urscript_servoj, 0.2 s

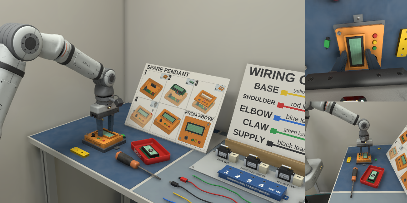R joints 0 25 97 0 58 -85, 598 -1 46, 0 0 -100, -100 9 0, 44. Torso joints 370. Camera -247 -787 566, 79 52 -32, 56 -83 2
servoj([0.0025, 0.4425, 1.6924, 0.0035, 1.0076, -1.4859])
rq_move(154)
set_torso([0.370])

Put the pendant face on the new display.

servoj([0.0023, 0.4444, 1.6928, 0.0034, 1.0056, -1.4857])
rq_move(119)
